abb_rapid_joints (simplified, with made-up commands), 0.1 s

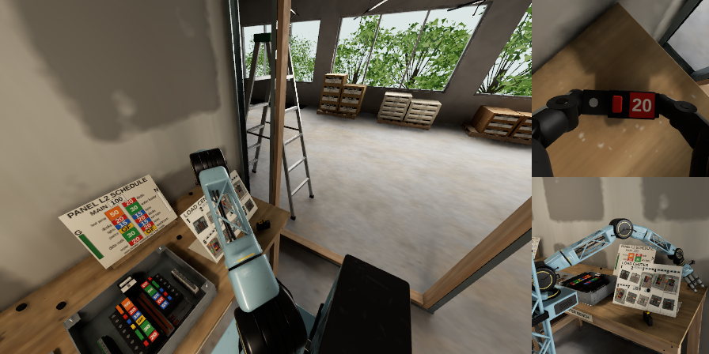R joints 30 62 -2 61 -13 28 114, 909 -540 52, 36 -35 -86, -70 -71 0, 69, tips 0 -47 176, 30 100 174, 0 45 178, -30 100 174. Torso joints 526. Base. Camera -12 128 836, 44 -70 -56, -84 -54 0
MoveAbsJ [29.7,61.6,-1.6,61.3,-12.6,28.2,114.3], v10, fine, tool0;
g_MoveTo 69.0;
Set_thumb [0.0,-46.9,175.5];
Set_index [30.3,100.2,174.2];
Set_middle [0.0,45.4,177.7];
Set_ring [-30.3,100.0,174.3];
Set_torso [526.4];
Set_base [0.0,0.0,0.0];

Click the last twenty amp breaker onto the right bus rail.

MoveAbsJ [27.7,55.5,-3.4,73.7,-12.7,22.1,115.6], v500, fine, tool0;
g_MoveTo 54.5;
Set_thumb [0.0,-18.5,168.7];
Set_index [30.3,98.1,175.4];
Set_middle [0.0,1.5,164.3];
Set_ring [-30.3,98.0,175.5];
